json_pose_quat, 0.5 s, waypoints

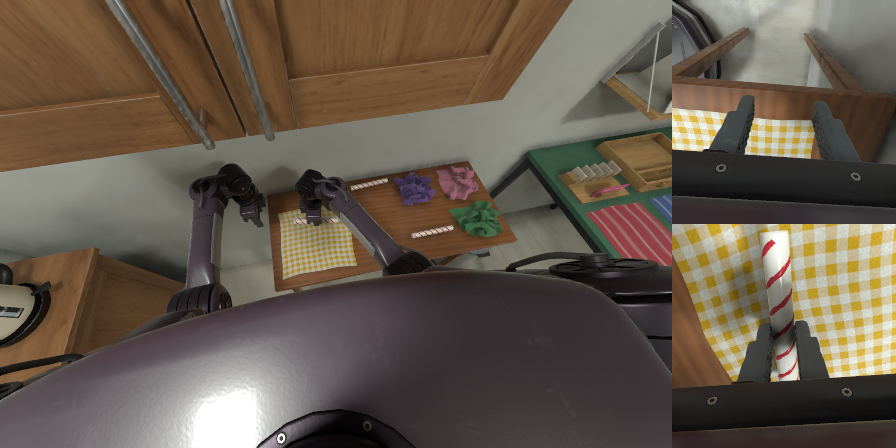R 502 -19 813, 0 0 -100, -99 17 0, 19. L 539 175 841, 0 0 -100, 100 0 0, 50. Base. Head -12 63. Camera 118 -12 1529, 44 -9 -89, -20 -98 0
{"right": {"position": [0.502, -0.019, 0.813], "rotation": [0.002, 0.643, -0.765, 0.000], "gripper": 0.019}, "left": {"position": [0.539, 0.175, 0.841], "rotation": [0.003, 0.706, 0.708, 0.000], "gripper": 0.050}, "base": [0.000, 0.000, 0.000], "head": [-0.201, 1.099]}

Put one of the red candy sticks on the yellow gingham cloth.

{"right": {"position": [0.503, -0.005, 0.798], "rotation": [0.002, 0.708, -0.707, -0.001], "gripper": 0.016}, "left": {"position": [0.538, 0.175, 0.841]}, "head": [-0.203, 1.099]}
